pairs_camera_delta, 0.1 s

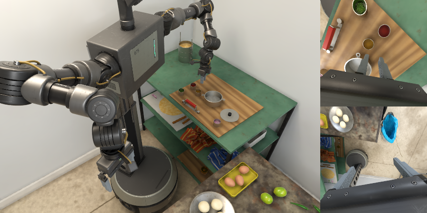R -131 220 783, 4 72 70, -52 61 -60, 110. L 298 -183 1651, 4 71 70, 50 -62 60, 28. Base. Camera 1163, -4 -72 -70

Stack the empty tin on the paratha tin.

R: position x=+0 y=+0 z=+0 rotation rx=+0.0 ry=+0.0 rz=-0.1 | L: position x=+19 y=+46 z=-35 rotation rx=-0.1 ry=-2.2 rz=-2.1 | base forward=+0 left=+0 turn_left=+0.0
